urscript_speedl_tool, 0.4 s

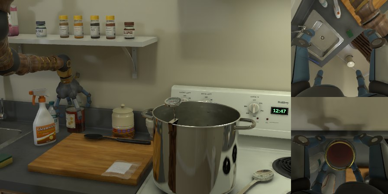R -373 536 1812, 9 93 35, 48 27 -83, 125, tips 0 -73 179, 72 0 179, 0 72 179, -72 0 179. L -676 106 1524, 0 100 0, 96 0 -29, 195, tips 0 110 179, 110 0 179, 0 -110 179, -110 0 179. Camera 651, 0 25 97, 100 1 0

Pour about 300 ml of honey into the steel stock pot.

speedl(in_tool([0.000, 0.000, 0.008, -0.06, 0.01, 0.00]), a=5) # right
rq_move(91) # right
set_thumb([0.000, 0.000, 0.000]) # right
set_index([0.000, 0.000, 0.000]) # right
set_middle([0.000, 0.000, 0.000]) # right
set_ring([0.000, 0.000, 0.000]) # right
speedl(in_tool([0.000, 0.000, 0.000, 0.00, 0.00, 0.00]), a=5) # left
rq_move(0) # left
set_thumb([0.000, 0.000, 0.000]) # left
set_index([0.000, 0.000, 0.000]) # left
set_middle([0.000, 0.000, 0.000]) # left
set_ring([0.000, 0.000, 0.000]) # left
